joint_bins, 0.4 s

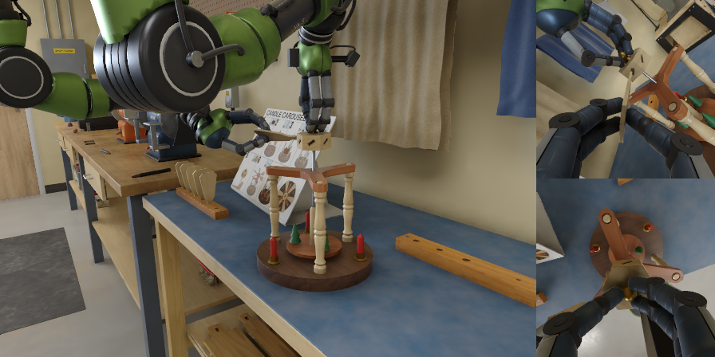R joints -5 4 113 32 -91 133, 502 -128 280, 0 0 -100, -50 -87 0, 6, tips 0 -11 145, 12 11 146, -12 12 146. L joints -1 -1 90 52 -93 -50, 495 0 248, 36 -93 -11, -54 -11 -84, 0, tips 0 7 145, 12 -9 146, -12 -9 146. Torso joints 831. Base. Camera -72 -590 361, 68 69 -24, 71 -70 -3

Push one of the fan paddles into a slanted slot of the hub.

128 128 128 128 128 128 0 128 128 128 128 128 128 128 128 128 123 132 126 126 128 128 0 128 128 128 128 128 128 128 128 128 128 128 128 128
